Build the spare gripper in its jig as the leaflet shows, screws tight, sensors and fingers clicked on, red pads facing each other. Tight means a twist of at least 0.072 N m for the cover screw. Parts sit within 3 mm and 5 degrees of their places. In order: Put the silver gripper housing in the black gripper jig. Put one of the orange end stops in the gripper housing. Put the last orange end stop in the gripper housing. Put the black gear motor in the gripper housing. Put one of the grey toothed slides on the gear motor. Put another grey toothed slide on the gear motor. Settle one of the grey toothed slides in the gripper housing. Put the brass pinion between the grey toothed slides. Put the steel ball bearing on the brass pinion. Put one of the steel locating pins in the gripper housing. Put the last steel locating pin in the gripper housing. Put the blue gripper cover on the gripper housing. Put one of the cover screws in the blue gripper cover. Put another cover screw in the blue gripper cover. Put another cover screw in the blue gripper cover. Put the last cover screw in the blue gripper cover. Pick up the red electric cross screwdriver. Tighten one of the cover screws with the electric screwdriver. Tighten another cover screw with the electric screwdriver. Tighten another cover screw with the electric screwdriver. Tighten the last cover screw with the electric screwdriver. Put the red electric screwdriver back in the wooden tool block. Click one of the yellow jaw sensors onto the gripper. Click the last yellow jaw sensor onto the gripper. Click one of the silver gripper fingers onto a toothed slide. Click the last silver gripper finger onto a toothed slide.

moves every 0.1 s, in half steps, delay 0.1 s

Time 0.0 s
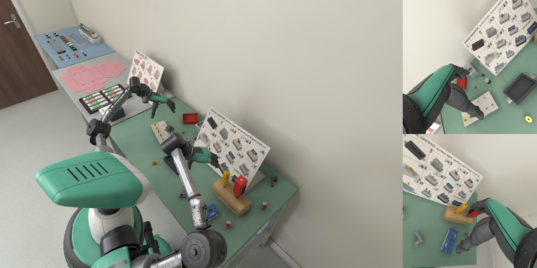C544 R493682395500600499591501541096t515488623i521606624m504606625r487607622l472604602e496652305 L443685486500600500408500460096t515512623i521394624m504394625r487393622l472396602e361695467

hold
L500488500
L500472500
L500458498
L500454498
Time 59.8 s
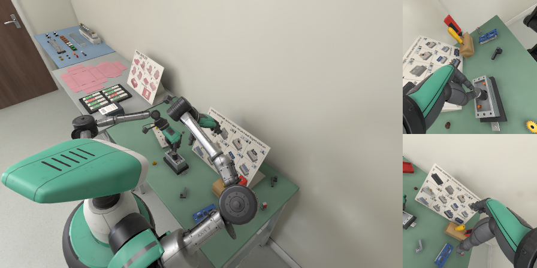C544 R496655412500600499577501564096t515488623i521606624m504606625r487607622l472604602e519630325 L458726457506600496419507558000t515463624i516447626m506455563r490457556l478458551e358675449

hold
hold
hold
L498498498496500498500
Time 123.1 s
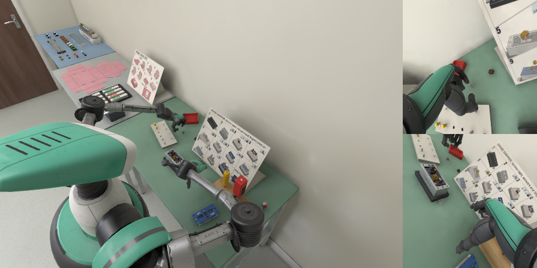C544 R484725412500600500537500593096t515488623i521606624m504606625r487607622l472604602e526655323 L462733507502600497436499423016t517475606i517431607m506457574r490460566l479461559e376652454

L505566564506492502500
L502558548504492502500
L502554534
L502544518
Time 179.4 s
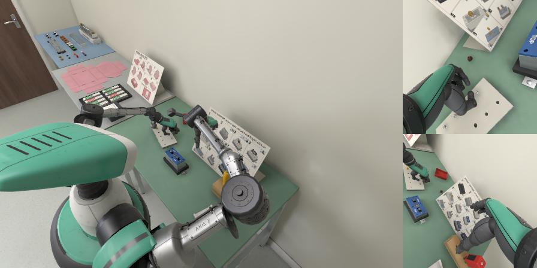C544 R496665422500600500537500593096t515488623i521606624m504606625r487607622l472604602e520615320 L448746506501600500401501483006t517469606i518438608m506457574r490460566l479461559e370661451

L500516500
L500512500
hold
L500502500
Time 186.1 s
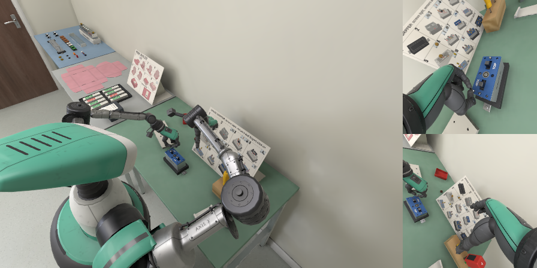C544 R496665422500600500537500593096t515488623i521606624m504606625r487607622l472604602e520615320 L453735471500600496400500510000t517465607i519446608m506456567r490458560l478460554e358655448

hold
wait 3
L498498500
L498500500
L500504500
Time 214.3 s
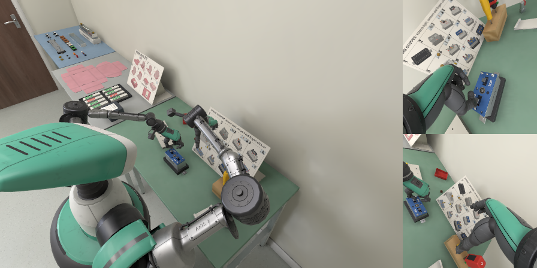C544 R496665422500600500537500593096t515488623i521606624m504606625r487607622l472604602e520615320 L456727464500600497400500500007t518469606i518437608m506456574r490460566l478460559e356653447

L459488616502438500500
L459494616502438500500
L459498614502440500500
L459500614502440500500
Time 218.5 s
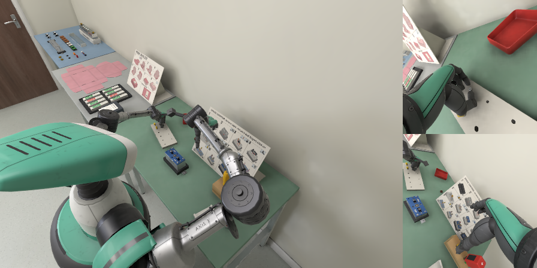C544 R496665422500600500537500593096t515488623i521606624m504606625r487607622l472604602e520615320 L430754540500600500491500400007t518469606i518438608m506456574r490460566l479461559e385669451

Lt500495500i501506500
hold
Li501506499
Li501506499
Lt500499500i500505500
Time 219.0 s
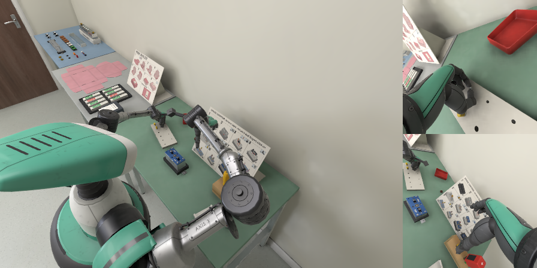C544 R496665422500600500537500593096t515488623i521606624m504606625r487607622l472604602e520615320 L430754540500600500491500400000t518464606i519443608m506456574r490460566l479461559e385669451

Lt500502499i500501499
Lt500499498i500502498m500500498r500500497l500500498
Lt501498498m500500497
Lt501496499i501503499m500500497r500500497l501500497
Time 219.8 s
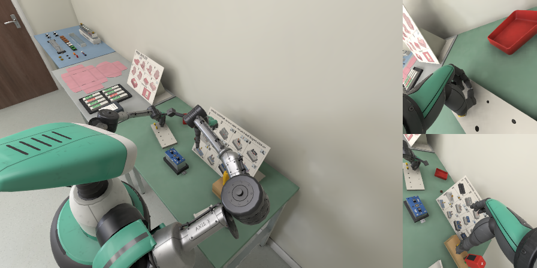C544 R496665422500600500537500593096t515488623i521606624m504606625r487607622l472604602e520615320 L430754540500600500491500400000t518465606i519446608m506456569r490460561l479460555e385668452

hold
L500498500m500500497r500499498l500499498
hold
hold
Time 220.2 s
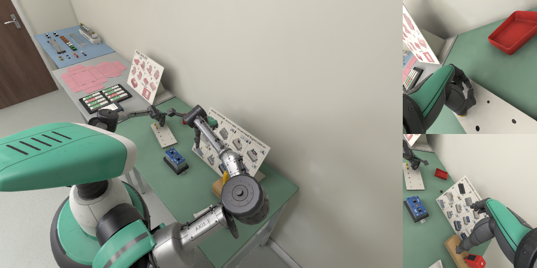C544 R496665422500600500537500593096t515488623i521606624m504606625r487607622l472604602e520615320 L430753540500600500491500400000t518465606i519446608m506456566r490460559l478460553e385668452

L500494500r500498499l500499499
L500488500
L500474496
L502460488500498500500
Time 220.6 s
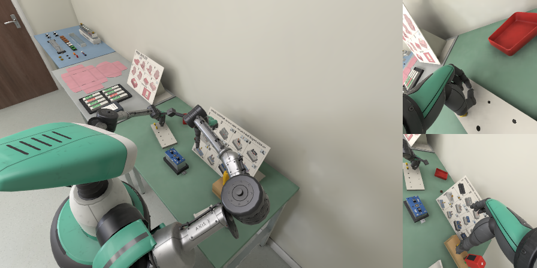C544 R496665422500600500537500593096t515488623i521606624m504606625r487607622l472604602e520615320 L430752540500600500491500400000t518465606i519446608m506456565r490458557l478458552e383667452

L508458462500492500500
L513466430500486498500
L519472404500482498500
L521476390500478498500
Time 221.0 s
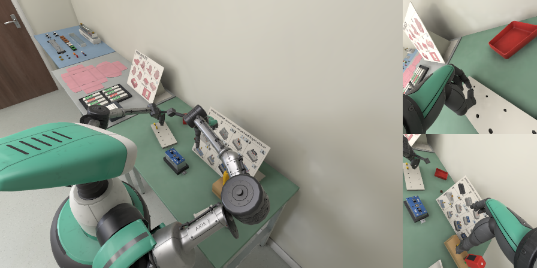C544 R496665422500600500537500593096t515488623i521606624m504606625r487607622l472604602e520615320 L432743529500600501498501400000t518465606i519446608m506456565r490458557l478458552e371661451

L523480384498476500500
L523480384498476500500
L525480384498478498500e488488498
L525480384498478498500
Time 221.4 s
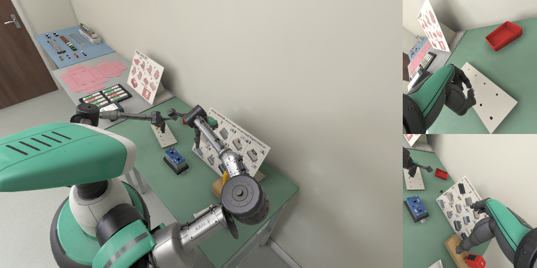C544 R496665422500600500537500593096t515488623i521606624m504606625r487607622l472604602e520615320 L437738505501600501515501401000t518465606i519446608m506456565r490458557l478458552e365658450

L523480384498478500500
L523480386498478500500
L521480396498478500500
L519484408498482500500
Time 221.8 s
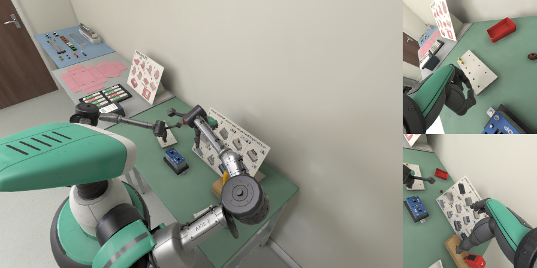C544 R496665422500600500537500593096t515488623i521606624m504606625r487607622l472604602e520615320 L441734480503600502531501405000t518465606i519446608m506456565r490458557l478458552e367659451

L515490422498486500500
L513498438498488500500
L508512462498492502500
L504522482t500497499e518504504
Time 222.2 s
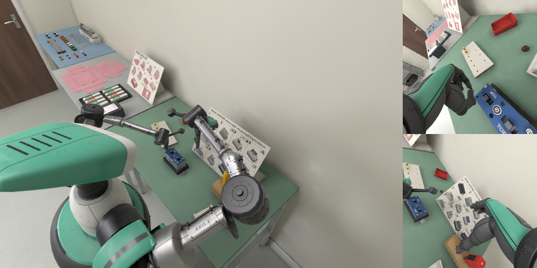C544 R496665422500600500537500593096t515488623i521606624m504606625r487607622l472604602e520615320 L444732465503600502541501409000t518465606i519446608m506456565r490458557l478458552e372662452

L500516494t500498499i501503498m500500501r500500501l501501501
Lm500500502r500500502l501501502
L500500500r500501502
Lm500500502
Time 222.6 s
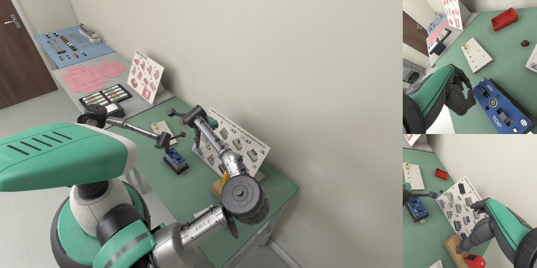C544 R496665422500600500537500593096t515488623i521606624m504606625r487607622l472604602e520615320 L444735464502600502541501409000t518465607i519447608m506456566r490458559l479459553e373661452

L500500500
L498504502
L496506502
hold
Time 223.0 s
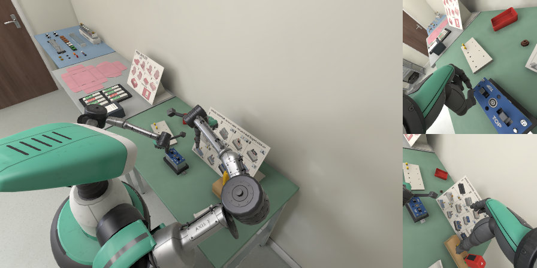C544 R496665422500600500537500593096t515488623i521606624m504606625r487607622l472604602e520615320 L444735464502600501541501409000t518465607i519447608m506456567r490459560l479459554e373662452

hold
L500500500
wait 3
L500500500
L500502500
L500504500
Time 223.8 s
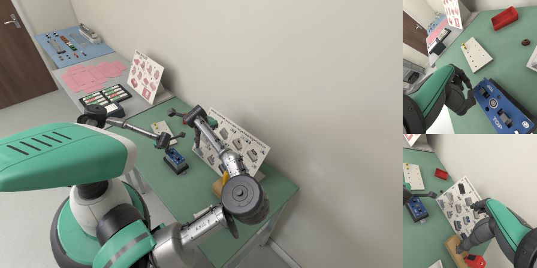C544 R496665422500600500537500593096t515488623i521606624m504606625r487607622l472604602e520615320 L444736465502600501541501409000t518465607i519447608m506456567r490459560l479459554e373662452

L500504500
L500504500
L498504500
L498504500
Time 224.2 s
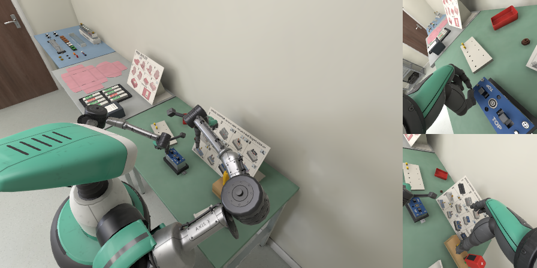C544 R496665422500600500537500593096t515488623i521606624m504606625r487607622l472604602e520615320 L444737464502600501541501409000t518465607i519447608m506456567r490459560l479459554e373662452

L498504500
L500504500
hold
hold
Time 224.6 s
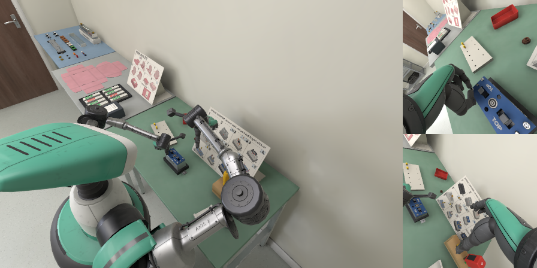C544 R496665422500600500537500593096t515488623i521606624m504606625r487607622l472604602e520615320 L444738465502600501541501409000t517465607i519447608m506456567r490459560l479459554e373662452

Li500501499r500500501l500500501
Lt500499500i500501500r500500501l500500501
Lt500501500i500499500r500500499l500500499
Lt500502500r500500499l500500499
Lt500503500i500498500
Lt500504500i499493500m500500503r500500502l500500502
Lt500501500m500500505r500501504l500501504
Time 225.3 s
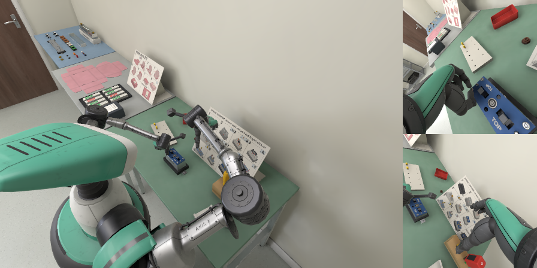C544 R496665422500600500537500593096t515488623i521606624m504606625r487607622l472604602e520615320 L444738465502600501541501409002t517467606i519445608m506456568r490459559l478460554e373662452

Lt500499500m500500505r500501505
L500496500r500501504l501501503
L500478500m500500502l500500502
L500460500l500500502
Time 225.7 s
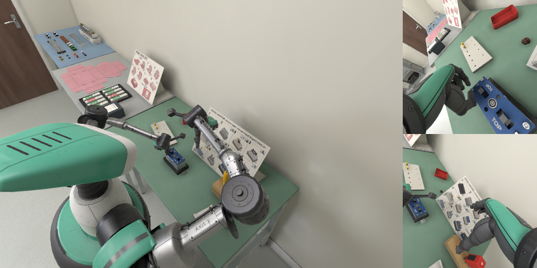C544 R496665422500600500537500593096t515488623i521606624m504606625r487607622l472604602e520615320 L444737465502600501541501409005t517467606i518439608m506456573r491460565l479461558e373662452

L500456500r499500501l500500501
L500462500
L500478500
hold
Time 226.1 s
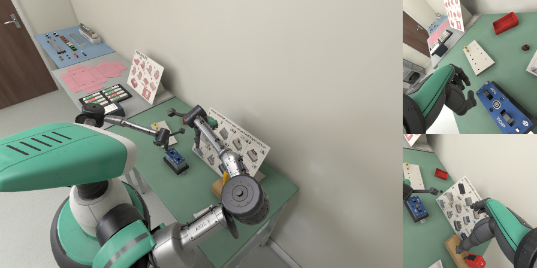C544 R496665422500600500537500593096t515488623i521606624m504606625r487607622l472604602e520615320 L444729465502600502541501409004t517467606i518439608m506456574r490460566l478461559e371660452

L500498500
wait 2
Lt500503504i499495506m500500504r500500501
Lt500515514i498482516m499495523r500502512l501502506
Lt500531518i501466517m498472544r499487541l501500526
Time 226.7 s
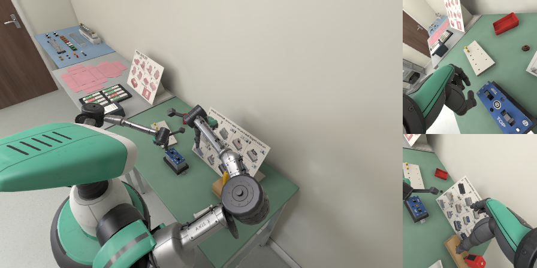C544 R496665422500600500537500593096t515488623i521606624m504606625r487607622l472604602e520615320 L444728465502600501541501409005t517468607i518438609m506456575r490460566l478461559e371659452

Lt501536512i503465509m496449544r496456554l497476546
Lt499529503i504475500m498445527r498439541l492441538
Lt498517498m501467507r499450515l492438516
Lm501483500r501473500l496462498
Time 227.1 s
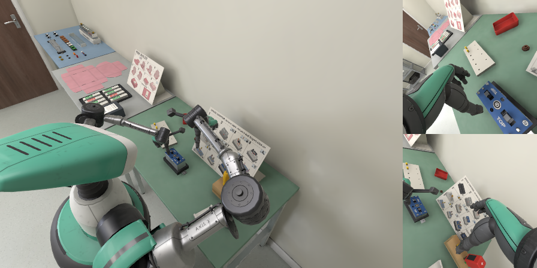C544 R496665422500600500537500593096t515488623i521606624m504606625r487607622l472604602e520615320 L444728465502600501541501409092t517508624i520397625m503404626r487413624l474423610e371659452

Lr500487498l500487495
Lt499501500l501494497
hold
hold
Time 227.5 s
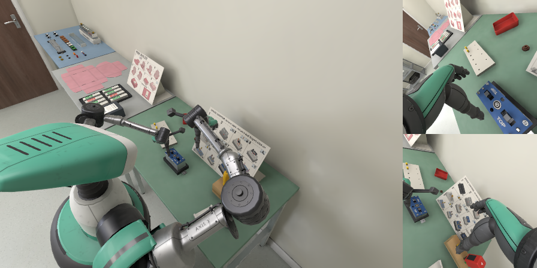C544 R496665422500600500537500593096t515488623i521606624m504606625r487607622l472604602e520615320 L444728465502600501541501409096t515513623i520395624m504394625r487394622l472398604e371659452

R496520490500496500500 L510486492500510500500t500497501i501507501m500503500r500503500l500503502
R490542478500492500500 L520472484500522500500t500492501i501513501m500509500r500508500l500508504
R486568464500488500500 L532456474500534500500t500487501i500515501m500512500r500511500l500510505
R482586454500484500500e524530470 L542442468500544500500t500488500i500511500m500512500r500511500l500510504
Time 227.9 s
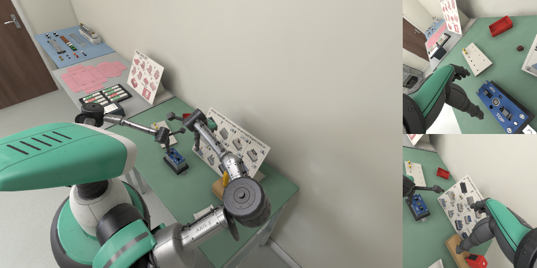C544 R494672419500600500533500594096t515488623i521606624m504606625r487607622l472604602e523618317 L446724463502600501531501405089t515507624i521405625m504400625r487399622l473404606e371658452

R477602446500480500500e524534468 L550432462500554500500t500488500m500511500r500511500l500505502
R475610442500478500500e524544470 L554428459500560500500t500497500m500502500r500508500l500503501
R475614442498478500500e522548474 L554426457500560500500t500492501i500505500m500503500
R475610442498480500500e518550478 L556426457500560500500t500499500i500501500m500501500
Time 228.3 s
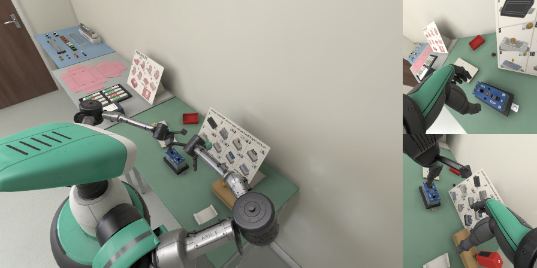C544 R490694407500600500518500598096t515488623i521606624m504606625r487607622l472604602e528627310 L457710454502600501490501400069t515496624i521413625m504410625r487412622l473411609e371654453

R475604446500480500500e518552476 L556426457498562500500t500494500i500502500
R480594452500482500500e516550478 L556430455498562500500t500501500i500498500m500502500
R484578458500484500500e508544486 L560440453500560500500t500501500
R486564466500488500500e506536488 L566454449500560500500
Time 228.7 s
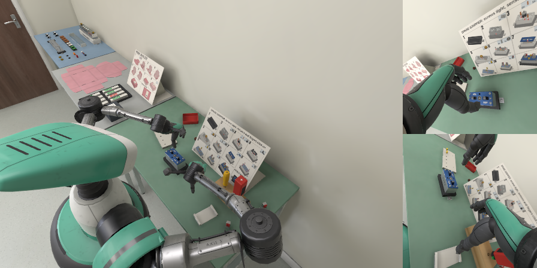C544 R485715396500600500504500600096t515488623i521606624m504606625r487607622l472604602e530638306 L469694445501600500447500415063t515492625i521415625m504412625r487412622l473411609e375649454

R488552474500492500500 L571474445500560500500
R494534484500494500500 L575484443500560498500
R498518490 L577496439500560500500
L579500439500560500500e564500501
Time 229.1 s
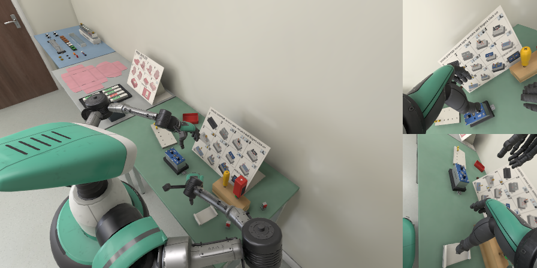C544 R482725391500600500498500600096t515488623i521606624m504606625r487607622l472604602e531643305 L484689432501600500415500447065t515493625i521414625m504413625r487412622l473411609e387650455

R500500500 L581500437500560498500e568498497
L579500437500560498500
L579500437498562498500
L579502439498562500500
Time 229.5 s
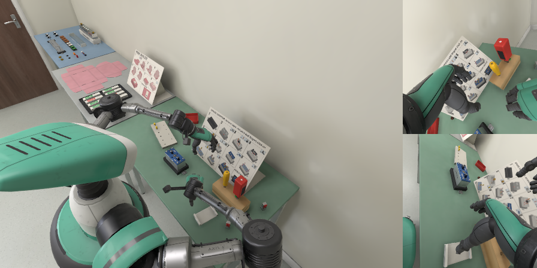C544 R482725391500600500498500600096t515488623i521606624m504606625r487607622l472604602e531643305 L501689419500600500401500490065t515493625i521414625m504413625r487412622l473411609e402650453

L581502439500560500500
R500498500 L581502437500560498500
L579502437500560498500
L577502439500558500500
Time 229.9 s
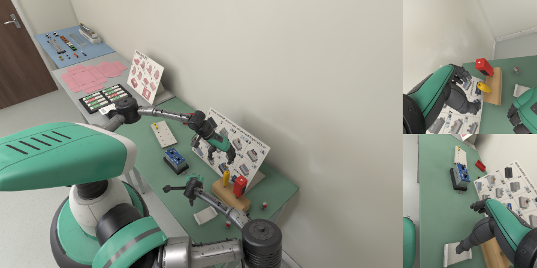C544 R482725391500600500498500600096t515488623i521606624m504606625r487607622l472604602e531643305 L519689405500600500406500535065t515493625i521414625m504413625r487412622l473411609e422652446

L573502445500552500500
L566504449500548500500e581502437
L552508457502540498500e569500441
L540514468502532498500e550502450
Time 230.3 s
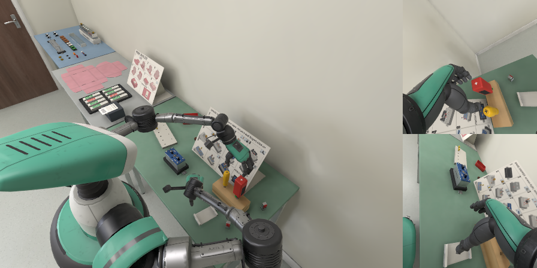C544 R483725391500600500498500600096t515488623i521606624m504606625r487607622l472604602e531643305 L534689393499600500427500568065t515493625i521414625m504413625r487412622l473411609e440653433

L522522482500518498500
L508526494
L502518500500502500500
hold
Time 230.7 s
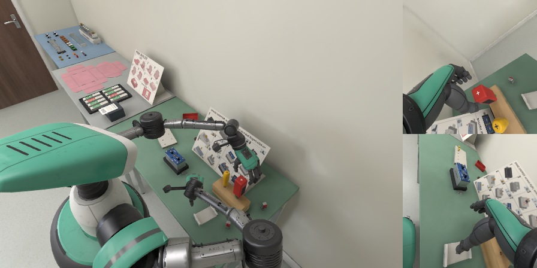C544 R482725391500600500498500600096t515488623i521606624m504606625r487607622l472604602e531643305 L538694390500600500435500576065t515493625i521414625m504413625r487412622l473411609e444655428

hold
hold
L492502500
L488508500
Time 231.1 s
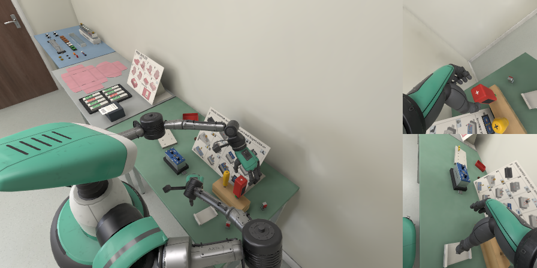C544 R482725391500600500498500600096t515488623i521606624m504606625r487607622l472604602e531643305 L538694390500600500436500577065t515493625i521414625m504413625r487412622l473411609e443655429

L490518500
L496528500
L500540500
L500546500
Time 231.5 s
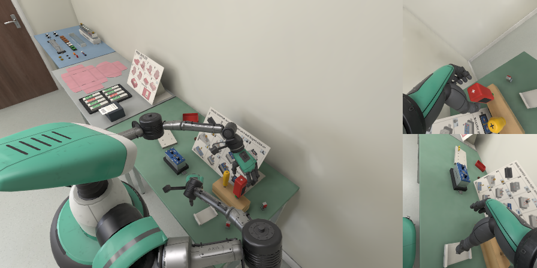C544 R482725391500600500498500600096t515488623i521606624m504606625r487607622l472604602e531643305 L537699390500600500436500576065t515493625i521414625m504413625r487412622l473411609e442658429

L500546498
L500542500
L498538500
L498530500
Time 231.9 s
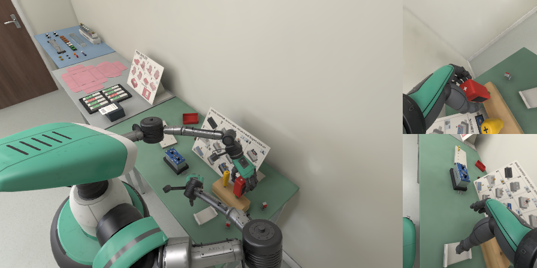C544 R482725391500600500498500600096t515488623i521606624m504606625r487607622l472604602e531643305 L537709390500600500436500577065t515493625i521414625m504413625r487412622l473411609e442663429

L500524500
L500518500t500498500i500503500m500503500r500502500l500502500
L500510500t500496500i500505500m500505500r500505500l500504500
Lt500496500i500505500m500505500l500504500
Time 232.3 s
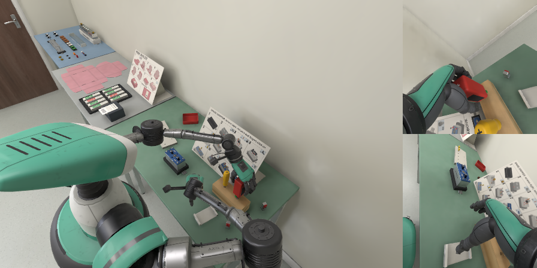C544 R482725391500600500498500600096t515488623i521606624m504606625r487607622l472604602e531643305 L537714390500600500436500576062t515492625i521415625m504414625r487413622l473413609e442665428

Lt500496500i500505500m500505500r500505500l500504500
Lt500496500i500505500m500505500r500505500l500504500
Lt500496500i500505500m500505500r500505500l500504500
Lt500496500i500505500m500505500r500505500l500504500
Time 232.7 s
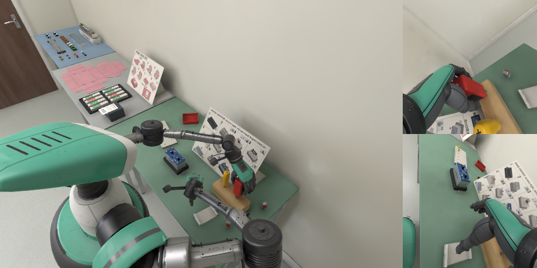C544 R482725391500600500498500600096t515488623i521606624m504606625r487607622l472604602e531643305 L537714390500600500436500576052t515488625i521421625m504420625r487419622l473418609e442665428

Lt500496500i500505500m500505500r500505500l500504500
Lt500496500i500505500m500505500r500505500l500504500
Lt500496500i500505500m500505500r500506500l500504500
Lt500495500i500505500m500505500r500506500l500504500
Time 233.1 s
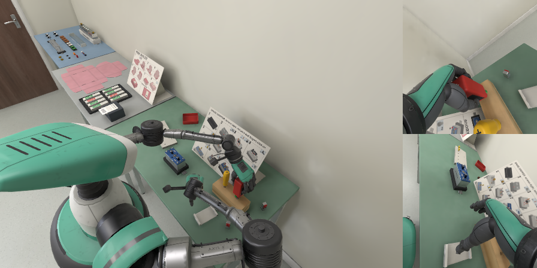C544 R482725391500600500498500600096t515488623i521606624m504606625r487607622l472604602e531643305 L537714390500600500436500576041t515483625i521428625m504427625r487426622l473423609e442665428

Lt500499500i500501500m500501500r500506500l500505500
Lt501484497i500507499m500504499l500506500
Lt502468491i499515496m500508497
L500496500t504458484i499522493m500511496
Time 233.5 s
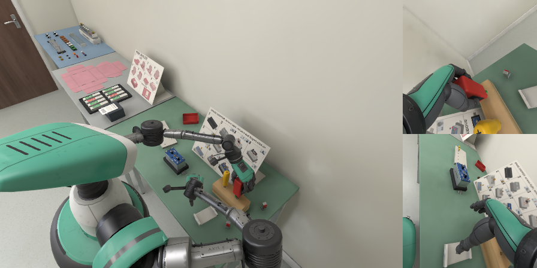C544 R482725391500600500498500600096t515488623i521606624m504606625r487607622l472604602e531643305 L537714390500600500436500576039t515482625i521429626m504428626r487432622l473429609e442665428

L500476500t504460485m500512496
L500450498t504459484i499526492m501515495r501507498l500503500e502472508
L500418498e502456510
L498394500e502450508
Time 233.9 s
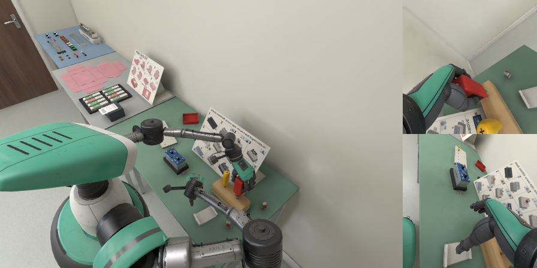C544 R483725391500600500498500600096t515488623i521606624m504606625r487607622l472604602e531643305 L537709390500600500436500576036t516479624i520428626m504428626r487433622l472432609e442663429

L500376500500498500500e506446502
L500370500500496500500e504440500
L498368500500494500500e504432498
L490370506500494500500
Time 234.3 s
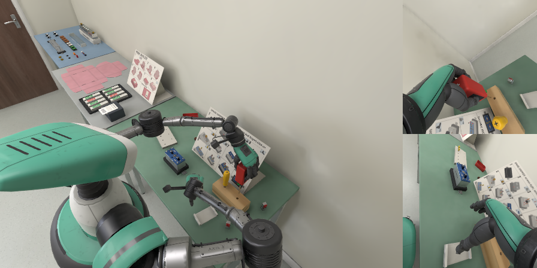C544 R482725391500600500498500600096t515488623i521606624m504606625r487607622l472604602e531643305 L537685390500600500434500576035t517479624i520429626m504429625r488435621l472434609e443651430

L466392528500492500500
L439420553500490500500t501459484
L417456575500492500500
L403484585498492502500e407504571
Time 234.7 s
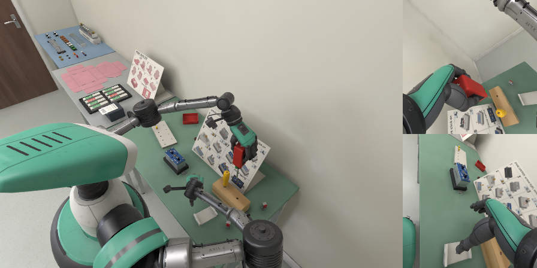C544 R483725391500600500498500600096t515488623i521606624m504606625r487607622l472604602e531643305 L530662396501600500430500571035t517479624i520429626m504429625r488435621l472434609e438641435

L399500589498492502500
L401500587500494502500
L401502585500494502500
L401504585500494502500
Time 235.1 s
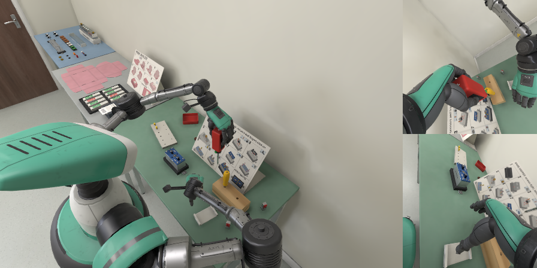C544 R482725392500600500498500600096t515488623i521606624m504606625r487607622l472604602e531643305 L507660417501600500426500567035t517479624i520429626m504429625r488435621l472434609e412644451

L403520585500492502500e398518525
L407540581500492502500t500459484i501526491r500504499e396520517
L417564573500492502500e398522509
L427584563500494504500
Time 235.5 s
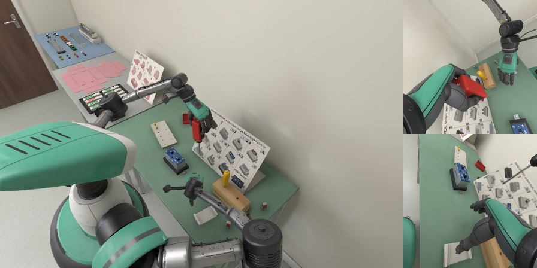C544 R482725391500600500498500600096t515488623i521606624m504606625r487607622l472604602e531643305 L489664432501600500422500563035t516479624i520429626m504429625r488435621l472434609e395647454

L437582555500494502500
L444578547500494502500t505459484i497525492m500517494
L452566538500496502500
L462554530500496500500
